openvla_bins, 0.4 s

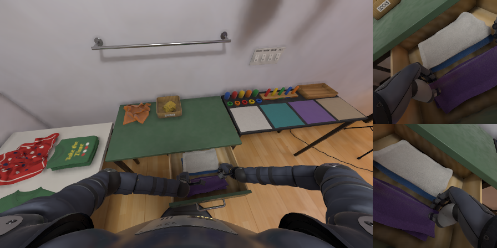R 226 336 813, -11 77 62, -14 -63 76, 11, tips 15 34 124, 21 59 126, 4 61 125, -14 63 123, -30 65 111. L 11 376 783, 17 74 65, 15 64 -76, 10, tips 15 -36 124, 21 -61 127, 4 -61 125, -14 -63 122, -30 -65 111. Base. Head 0 52. Camera 1567, 0 -62 -79

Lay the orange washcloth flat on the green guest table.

127 124 126 128 128 128 114 128 125 128 127 132 128 128 133 128 129 132 127 129 130 127 128 124 125 128 128 128 114 128 132 128 128 124 127 128 122 128 129 127 128 129 125 128 128 128 128 128 128
